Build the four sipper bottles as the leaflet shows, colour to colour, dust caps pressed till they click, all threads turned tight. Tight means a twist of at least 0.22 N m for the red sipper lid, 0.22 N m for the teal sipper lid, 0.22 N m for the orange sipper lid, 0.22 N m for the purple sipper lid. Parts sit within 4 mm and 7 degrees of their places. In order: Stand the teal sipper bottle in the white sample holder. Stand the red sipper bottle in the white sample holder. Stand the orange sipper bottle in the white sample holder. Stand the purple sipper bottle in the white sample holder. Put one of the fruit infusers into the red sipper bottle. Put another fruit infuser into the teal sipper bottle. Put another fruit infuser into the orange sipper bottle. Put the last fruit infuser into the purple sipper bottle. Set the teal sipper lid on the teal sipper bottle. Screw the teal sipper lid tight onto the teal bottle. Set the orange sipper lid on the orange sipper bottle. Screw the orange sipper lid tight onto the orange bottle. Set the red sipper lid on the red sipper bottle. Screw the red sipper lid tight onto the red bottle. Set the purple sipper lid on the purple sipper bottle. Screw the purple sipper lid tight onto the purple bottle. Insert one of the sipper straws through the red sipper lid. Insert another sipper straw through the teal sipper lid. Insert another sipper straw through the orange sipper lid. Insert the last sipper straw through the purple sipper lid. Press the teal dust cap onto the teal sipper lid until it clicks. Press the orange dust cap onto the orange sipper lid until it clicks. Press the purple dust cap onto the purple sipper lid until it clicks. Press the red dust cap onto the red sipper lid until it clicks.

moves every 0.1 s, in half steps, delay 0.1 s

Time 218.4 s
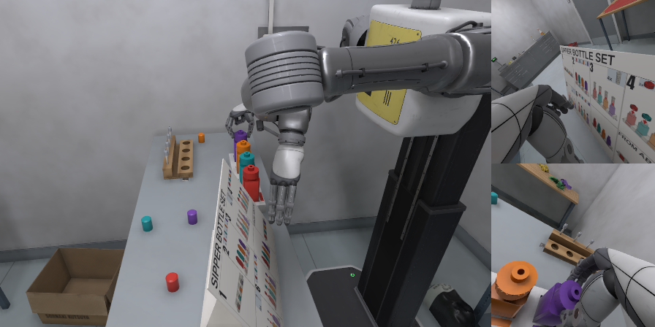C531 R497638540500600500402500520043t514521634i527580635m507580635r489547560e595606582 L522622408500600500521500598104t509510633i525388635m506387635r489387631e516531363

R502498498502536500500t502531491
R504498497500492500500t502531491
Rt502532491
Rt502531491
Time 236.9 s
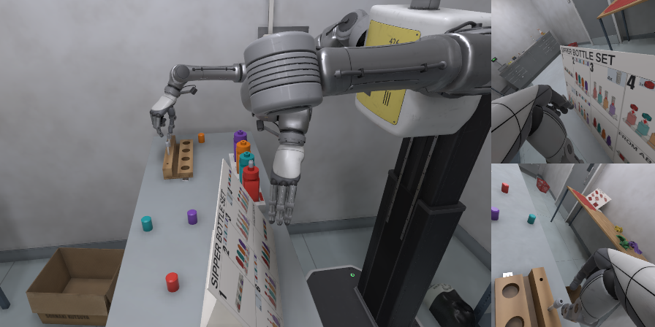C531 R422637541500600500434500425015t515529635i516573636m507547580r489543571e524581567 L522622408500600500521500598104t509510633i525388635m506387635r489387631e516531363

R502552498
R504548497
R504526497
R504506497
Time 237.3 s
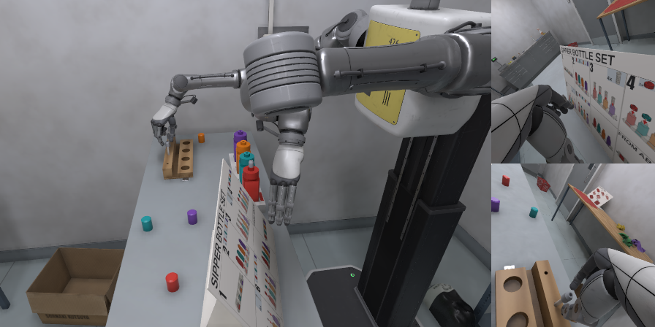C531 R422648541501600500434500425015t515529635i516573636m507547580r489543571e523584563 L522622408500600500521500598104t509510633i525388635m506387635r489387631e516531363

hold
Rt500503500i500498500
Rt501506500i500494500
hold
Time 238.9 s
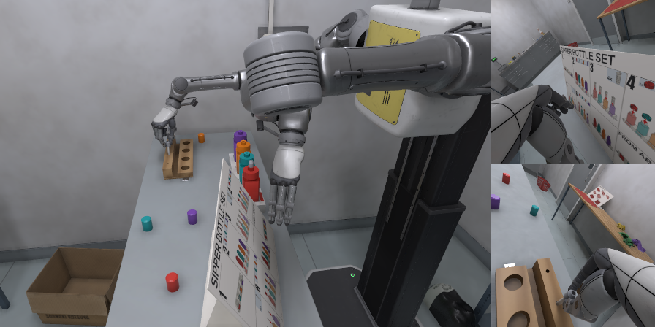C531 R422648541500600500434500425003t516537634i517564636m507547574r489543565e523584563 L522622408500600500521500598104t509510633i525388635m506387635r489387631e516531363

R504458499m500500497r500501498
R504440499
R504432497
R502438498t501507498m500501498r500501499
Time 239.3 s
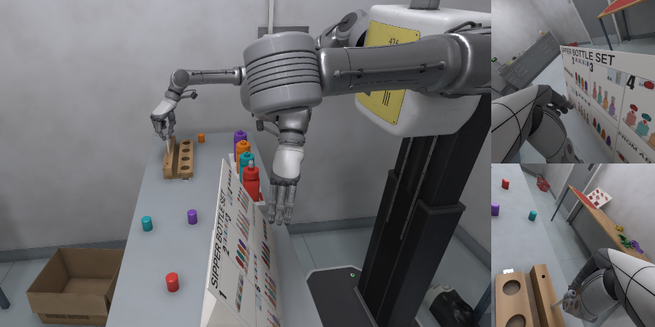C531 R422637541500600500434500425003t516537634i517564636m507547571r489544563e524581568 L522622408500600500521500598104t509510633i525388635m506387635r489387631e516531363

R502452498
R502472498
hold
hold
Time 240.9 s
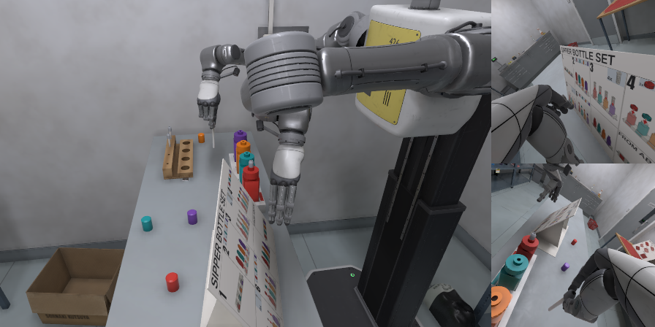C531 R478612508499600499491499400003t516537634i517564636m507548570r489545563e544576588 L522622408500600500521500598104t509510633i525388635m506387635r489387631e516531362

R608466437499466496500
R604470438500472498500
R584488451498480498500
R559504465498486498500
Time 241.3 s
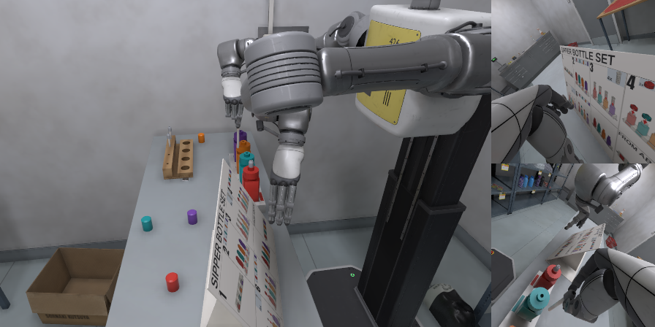C531 R499606496500600499511499401003t516537634i517564636m507548570r489545563e545576589 L522622408500600500521500598104t509510633i525388635m506387635r489387631e516531363

R532506481
hold
hold
hold
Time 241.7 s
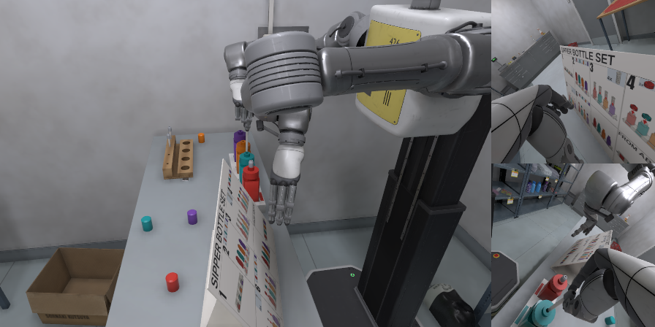C531 R503607494500600499514498401003t516537634i517564636m507548570r489545563e545577588 L522622408500600500521500598104t509510633i525388635m506387635r489387631e516531363

R504502497500500498500
R504506497
R502510500
R502512500
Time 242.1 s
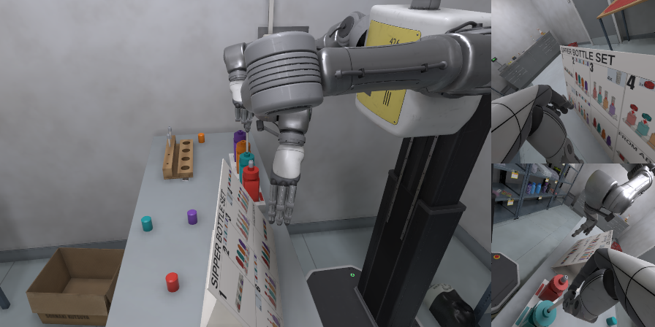C531 R503609494501600498514498401003t516537634i517564636m507548570r489545563e545578588 L522622408500600500521500598104t509510633i525388635m506387635r489387631e516531363

R504508499
hold
R502498498
hold
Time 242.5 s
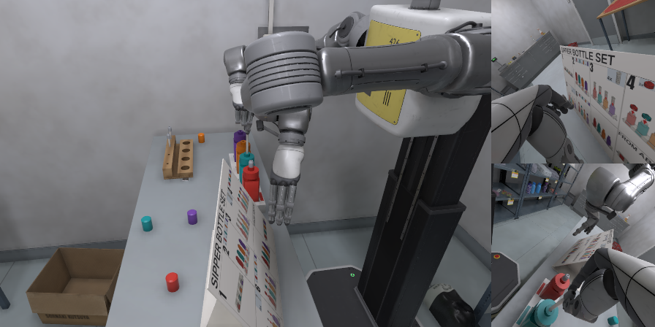C531 R503610494501600498514498401003t516537634i517564636m507548570r489545563e546578588 L522622408500600500521500598104t509510633i525388635m506387635r489387631e516531363

hold
hold
R504518497
R504540497
R502550500
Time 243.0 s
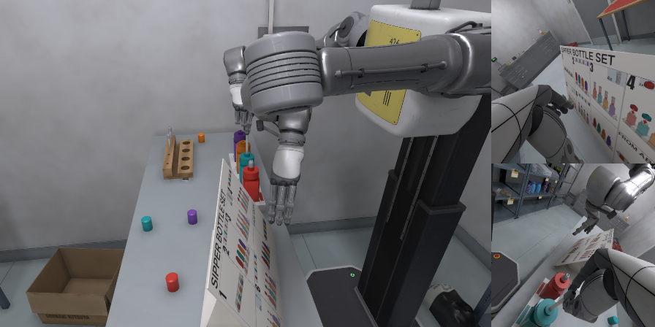C531 R503613494501600498514498401003t516537634i517564636m507548570r489545563e547580587 L522622408500600500521500598104t509510633i525388635m506387635r489387631e516531363

R502554500
R504556497e516534487
R504552497e516534487
R502538500500500502500
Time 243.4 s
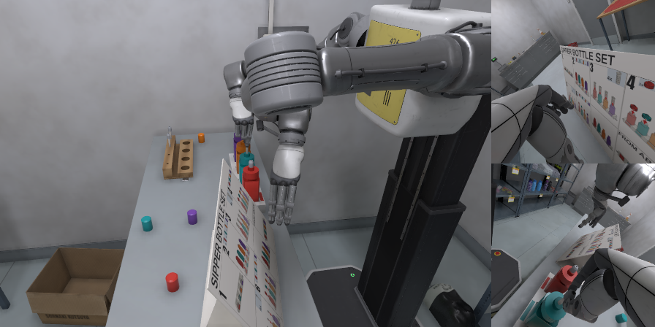C531 R503626494502600498514498401003t516537634i517564636m507548570r489545563e551587585 L522622408500600500521500598104t509510633i525388635m506387635r489387631e516531363

R504524497t501505499i501494499r500501499
Rt500502500i500498500r500500499
Rt500499500i500500499r500499500
R502496500i500501500r500499501
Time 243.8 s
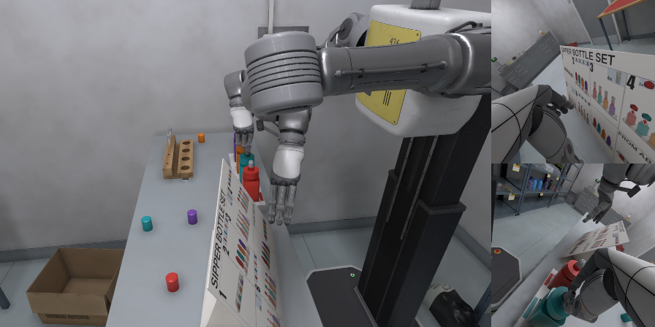C531 R503630494501600498514498401004t516536634i517565636m507548569r489545562e552588585 L522622408500600500521500598104t509510633i525388635m506387635r489387631e516531363

Rt500499500
Ri500501500
Rt500497500i500503500
Rt499497500i499504500
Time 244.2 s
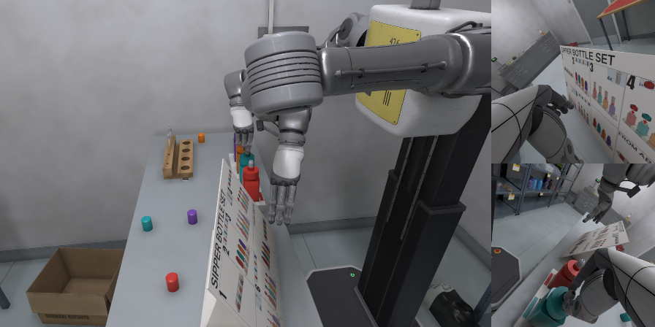C531 R503630494501600498514498401006t516535634i517566636m507548569r489545563e552588585 L522622408500600500521500598104t509510633i525388635m506387635r489387631e516531363

Ri499504500m500500502r500500501
Rm500498504r500499504
R502496498t500501500i500499500m500499504r500499506
R496474503500508500500t500497500i500502500m500497505r500499506
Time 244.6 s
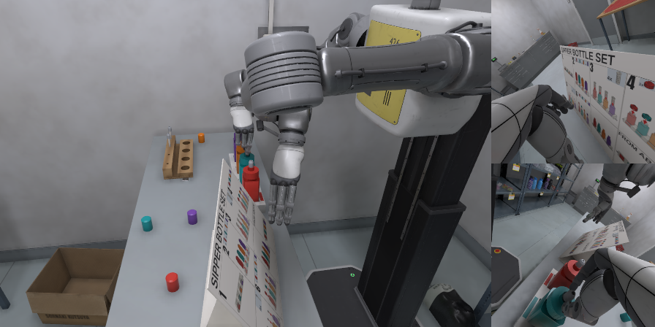C531 R503630494501600498514498401011t515532634i516570636m507547572r489544565e552588585 L522622408500600500521500598104t509510633i525388635m506387635r489387631e516531363

R489448510500520500500i500502500m500498504r500500504
R460452532500538500500m500499504r500500503
R426474560502554500500
R408498572502566500500t500499500m500501502
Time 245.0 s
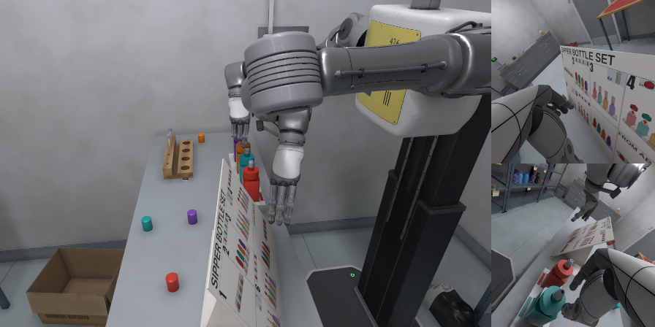C531 R496622499501600498493498400013t515529634i516572636m507545577r489544571e554583589 L522622408500600500521500598104t509510633i525388635m506387635r489387631e516531363

R400512578500576500500e524518500
R400518578500582502500m499501502e523534489
R404520577502586502500e513542478
R408520574504588501500
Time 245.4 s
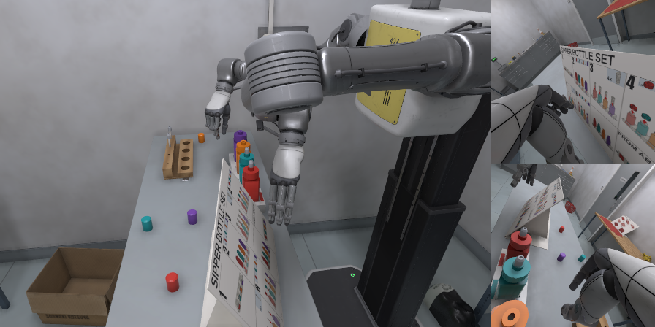C531 R474624516501600498440499420014t515529634i516572636m507546579r489543571e558589588 L522622408500600500521500598104t509510633i525388635m506387635r489387631e516531363

R406520573504590501500m500501501
R406520573505590503500
R404520575505590503500
R404520575504586501500
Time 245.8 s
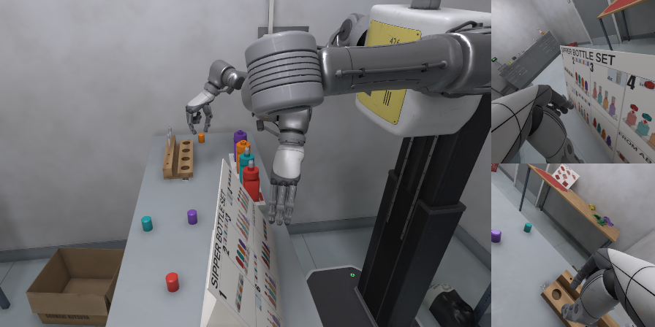C531 R453629533501600498403501475015t515529634i516573636m507547580r489543571e553598578 L522622408500600500521500598104t509510633i525388635m506387635r489387631e516531363

R402520577504582501500
R402520575504574501500
R404518575506566501500
R420514562507550503500
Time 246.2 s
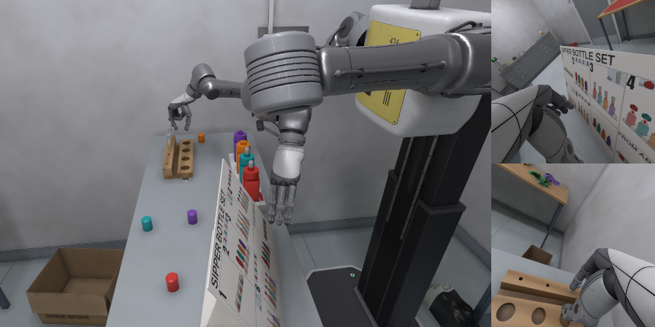C531 R431634550501600498406502533015t515529634i516573636m507547580r489543571e537599563 L522622408500600500521500598104t509510633i525388635m506387635r489387631e516531363

R442510545505532503500
R468506527505518503500
hold
hold
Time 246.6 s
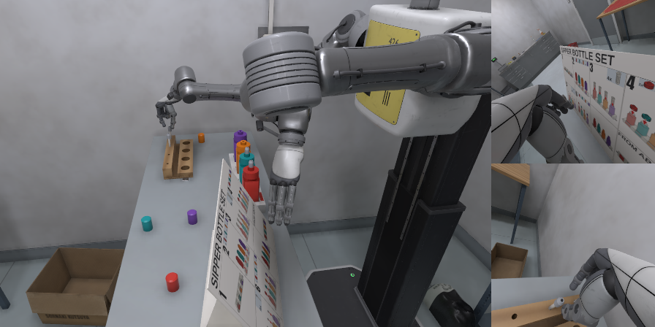C531 R420636559501600499415501552015t515529634i516573636m507547580r489543571e529597558 L522622408500600500521500598104t509510633i525388635m506387635r489387631e516531363

hold
R502498498500500500500
hold
R502506498
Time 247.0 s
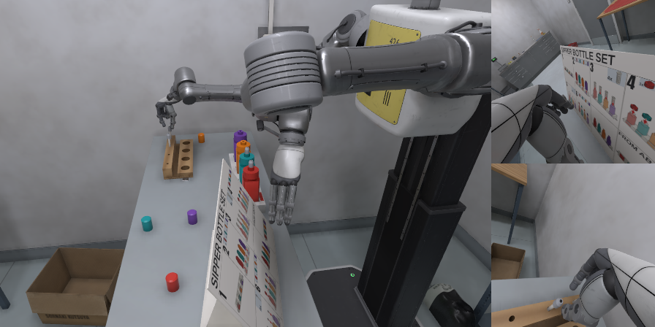C531 R420636559500600500415500552015t515529634i516573636m507547580r489543571e529597557 L522622408500600500521500598104t509510633i525388635m506387635r489387631e516531363

R504528497
R504546499
R504552499
R504542499
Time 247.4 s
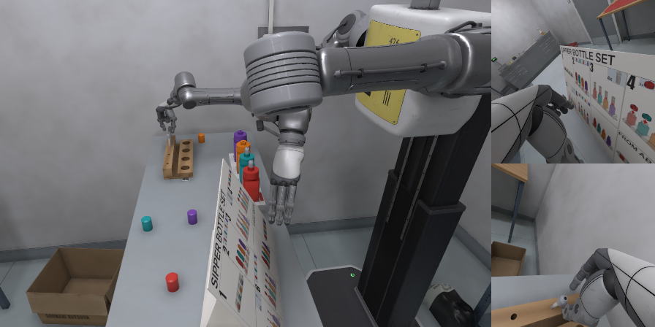C531 R420644559501600500415501552015t515529634i516573636m507547580r489543571e530599555 L522622408500600500521500598104t509510633i525388635m506387635r489387631e516531363

R504522499
hold
hold
Rt501503500i500496500
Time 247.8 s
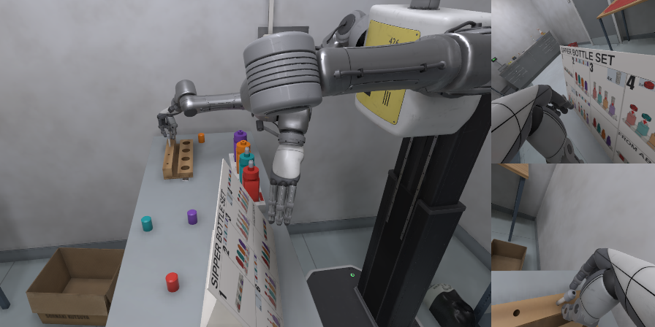C531 R420648559500600500415500552015t515529634i516573636m507547580r489543571e530600555 L522622408500600500521500598104t509510633i525388635m506387635r489387631e516531363

Rt501506500i500493500
hold
Rt501505500i501493500
Rt501504500i501493500
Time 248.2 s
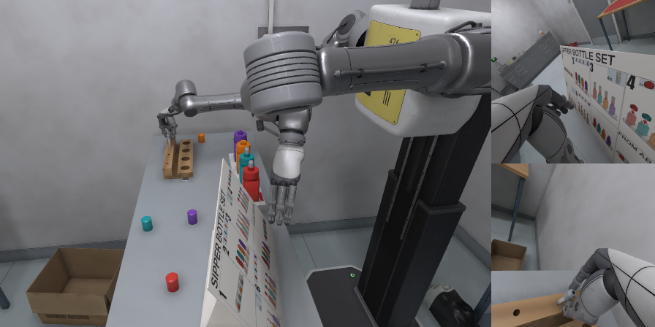C531 R420648559500600500415500552006t516534634i517566636m507547580r489543571e530600555 L522622408500600500521500598104t509510633i525388635m506387635r489387631e516531363

Rt501504500i501493500
Rt500503499i500496498
Rt501507498i501492497m500500497r500500498
Rt501508497r500500497
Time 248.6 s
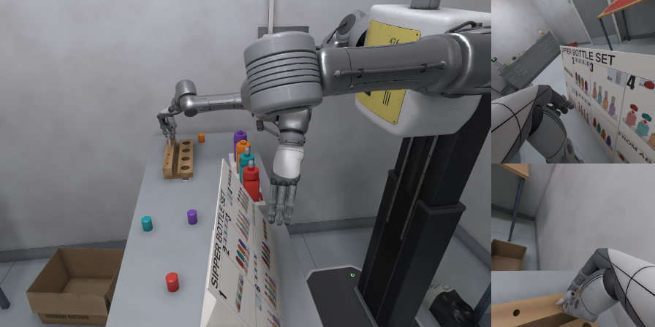C531 R420648559500600500415500552004t516535635i517563636m507547580r489543571e530600555 L522622408500600500521500598104t509510633i525388635m506387635r489387631e516531363

Rt501509498i501491498m500500496r500500497
Rt501509498m500500497r500500497
Rt501508498m500500497r500500497
Rt501508498m500500497r500500497
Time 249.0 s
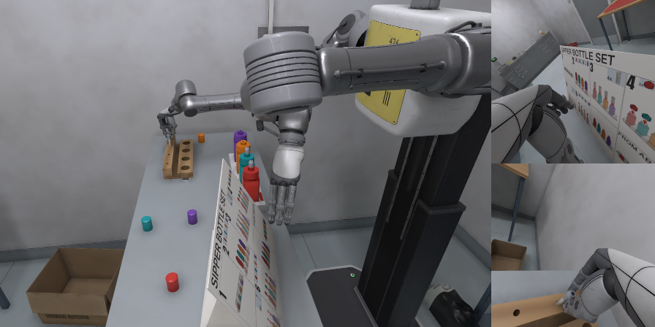C531 R420648559500600500415500552003t516536635i517563636m507547576r489544568e530600555 L522622408500600500521500598104t509510633i525388635m506387635r489387631e516531363

R502490498
R502472498t501508498m500500497r500501497
R502452498
R504434499t501508498m500500497r500501498
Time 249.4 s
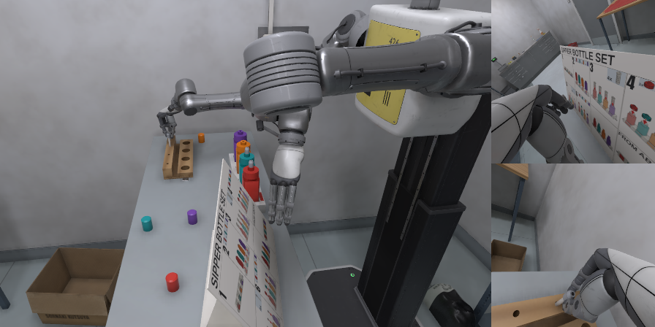C531 R420645559500600500415500553003t516535635i517562636m507547573r489544564e530599556 L522622408500600500521500598104t509510633i525388635m506387635r489387631e516531363

R504430499
R502442498t501508498m500501498r500501499e485478510
R502458498
R502478498
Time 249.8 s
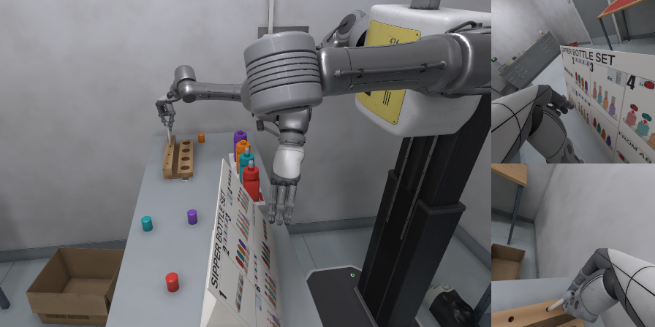C531 R420632559500600500415500553004t516535635i517562636m507548570r489545562e529595559 L522622408500600500521500598104t509510633i525388635m506387635r489387631e516531363

hold
hold
R528488486500488500500
R558478469500474500500
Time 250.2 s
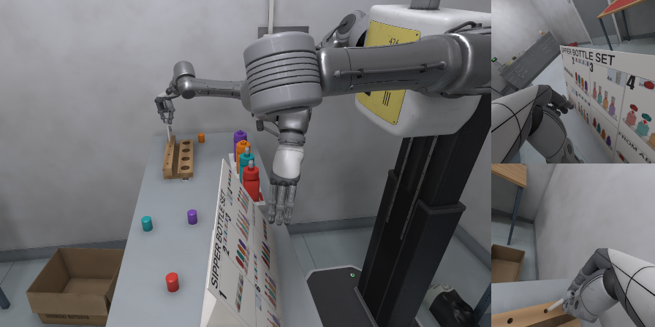C531 R420630559500600500414500551004t516535635i517562636m507549570r489546562e531596560 L522622408500600500521500598104t509510633i525388635m506387635r489387631e516531363

R585470457500456500500
R601464447500440498500
R609462443498426498500e576488576
R607464442498416498500
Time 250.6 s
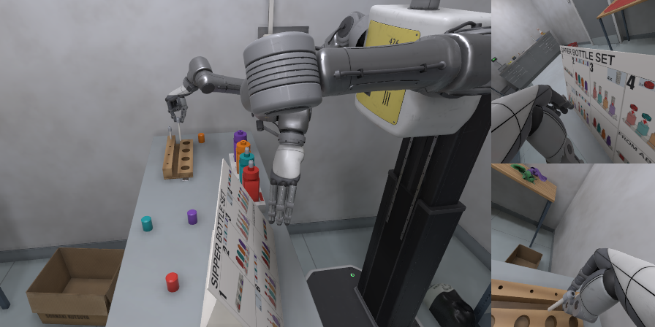C531 R439624549500600501401500517004t516535635i517562636m507549570r489546562e547598574 L522622408500600500521500598104t509510633i525388635m506387635r489387631e516531363

R605464444497412496500
R601464445497412496500
R601464445495412497500
R603464444495414497500
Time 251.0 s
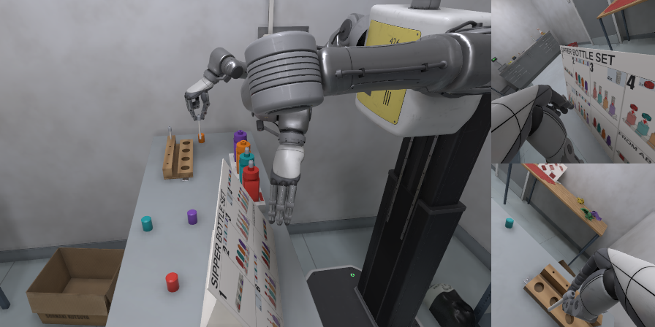C531 R461617537500600501411500454004t516535635i517562636m507549570r489546562e559588589 L522622408500600500521500598104t509510633i525388635m506387635r489387631e516531362

R605462444497414496500
R607462444497414496500e506458525
R609464441497422496500
R605470442497432496500
